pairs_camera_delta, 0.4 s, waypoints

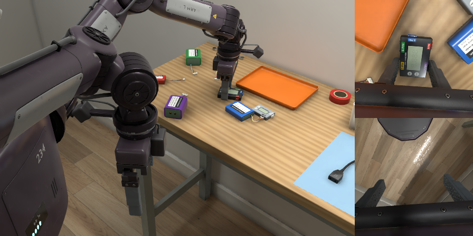R -63 114 674, 2 81 59, 11 -59 80, 110. L 156 -86 1218, 2 81 59, -28 57 -78, 53. Camera 668, -2 -81 -59

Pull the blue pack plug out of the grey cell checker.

R: position x=+0 y=+0 z=+0 rotation rx=+0.1 ry=+0.0 rz=+0.0 | L: position x=-5 y=-5 z=-30 rotation rx=+0.1 ry=-6.1 rz=-4.7 grip=-16
